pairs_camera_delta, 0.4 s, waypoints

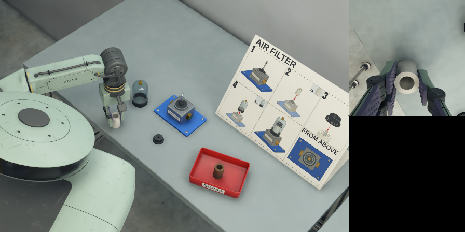R -188 2 1853, -6 63 78, 93 -25 27, 27. Base. Camera 2341, 6 -63 -78

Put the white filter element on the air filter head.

position x=+22 y=-44 z=-47 rotation rx=-0.4 ry=+1.0 rz=+1.4 grip=-6 | base forward=+0 left=+0 turn_left=+0.0
